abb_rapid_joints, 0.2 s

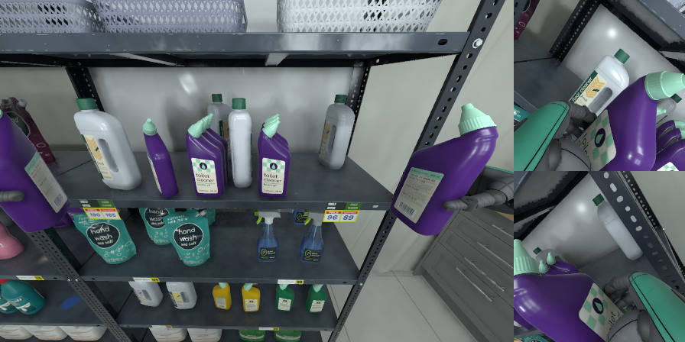R joints -11 45 48 124 112 -73 46, 355 -303 131, 9 96 -26, 100 -9 0, 78, tips 14 1 125, 20 94 126, 3 94 125, -14 93 121, -27 90 109. L joints 0 30 64 133 85 -87 63, 333 396 150, 56 -79 -25, -82 -58 0, 78, tips 15 1 125, 20 -92 126, 3 -93 125, -13 -93 121, -28 -92 108. Torso joints 430. Base. Camera 94 3 299, 89 1 -46, 1 -100 0
T_ROB_R: MoveAbsJ [-10.7,44.7,48.5,123.5,111.5,-73.4,46.1], vmax, fine, tool0;
T_ROB_R: g_MoveTo 77.9;
T_ROB_R: Set_thumb [14.1,1.2,124.8];
T_ROB_R: Set_index [20.0,94.2,126.0];
T_ROB_R: Set_middle [3.1,93.9,125.2];
T_ROB_R: Set_ring [-13.5,92.7,121.4];
T_ROB_R: Set_little [-27.1,90.4,108.7];
T_ROB_L: MoveAbsJ [0.0,29.5,64.3,133.3,84.8,-87.5,62.6], vmax, fine, tool0;
T_ROB_L: g_MoveTo 78.3;
T_ROB_L: Set_thumb [14.6,0.6,125.0];
T_ROB_L: Set_index [20.5,-92.0,126.1];
T_ROB_L: Set_middle [3.3,-93.4,125.4];
T_ROB_L: Set_ring [-13.2,-92.7,121.5];
T_ROB_L: Set_little [-28.0,-91.7,108.4];
Set_torso [429.9];
Set_base [0.0,0.0,0.0];

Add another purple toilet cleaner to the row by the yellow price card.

T_ROB_R: MoveAbsJ [-10.7,44.6,48.8,123.5,111.7,-73.6,46.0], vmax, fine, tool0;
T_ROB_R: g_MoveTo 63.4;
T_ROB_R: Set_thumb [16.0,28.9,123.7];
T_ROB_R: Set_index [20.9,82.5,127.0];
T_ROB_R: Set_middle [3.8,83.8,124.5];
T_ROB_R: Set_ring [-12.0,86.1,121.3];
T_ROB_R: Set_little [-27.8,92.4,108.3];
T_ROB_L: MoveAbsJ [0.0,29.6,64.5,133.5,84.9,-87.5,62.9], vmax, fine, tool0;
T_ROB_L: g_MoveTo 63.7;
T_ROB_L: Set_thumb [17.6,-26.4,125.0];
T_ROB_L: Set_index [20.5,-76.0,126.1];
T_ROB_L: Set_middle [3.8,-84.6,125.1];
T_ROB_L: Set_ring [-12.7,-87.2,121.6];
T_ROB_L: Set_little [-28.0,-92.3,107.8];
Set_base [-8.6,-39.1,0.0];
